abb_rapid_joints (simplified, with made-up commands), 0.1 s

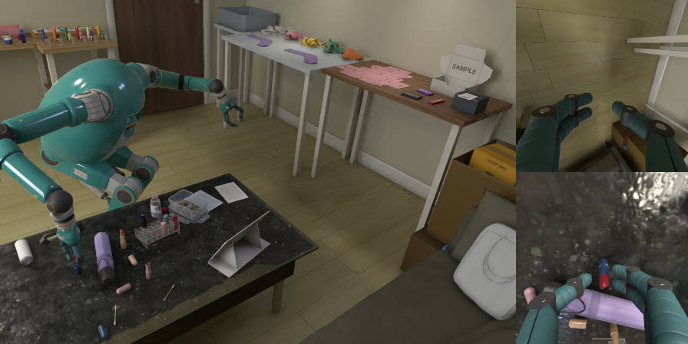R joints -35 65 46 101 87 -64 -162, 211 -642 482, 2 2 -100, -80 60 0, 28, tips 0 -23 145, 12 22 146, -12 22 146. L joints 42 73 3 120 -133 87 74, 560 414 575, 47 19 -86, 67 56 48, 27, tips 0 23 145, 12 -21 146, -12 -21 146. Torso joints 157. Base. Camera 895 -1522 1438, -9 85 -51, 99 14 6
T_ROB_R: MoveAbsJ [-34.9,64.9,46.3,101.0,87.5,-63.9,-161.9], v10, fine, tool0;
T_ROB_R: g_MoveTo 27.8;
T_ROB_R: Set_thumb [0.0,-23.0,145.1];
T_ROB_R: Set_index [11.5,22.0,146.4];
T_ROB_R: Set_middle [-11.5,21.9,146.4];
T_ROB_L: MoveAbsJ [41.8,73.2,3.1,120.0,-133.5,86.8,74.2], v10, fine, tool0;
T_ROB_L: g_MoveTo 27.2;
T_ROB_L: Set_thumb [0.0,22.9,145.5];
T_ROB_L: Set_index [11.5,-21.4,146.1];
T_ROB_L: Set_middle [-11.5,-21.4,146.1];
Set_torso [156.6];
Set_base [0.0,0.0,0.0];

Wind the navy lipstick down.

T_ROB_R: MoveAbsJ [-33.7,65.0,44.5,100.4,86.8,-63.0,-161.9], v80, fine, tool0;
T_ROB_R: g_MoveTo 28.0;
T_ROB_R: Set_thumb [0.0,-23.5,145.0];
T_ROB_R: Set_index [11.5,22.7,146.1];
T_ROB_R: Set_middle [-11.5,21.9,146.5];
T_ROB_L: g_MoveTo 27.9;
T_ROB_L: Set_thumb [0.0,23.6,144.9];
T_ROB_L: Set_index [11.5,-21.7,146.2];
T_ROB_L: Set_middle [-11.5,-21.7,146.2];
Set_base [0.1,0.0,0.0];
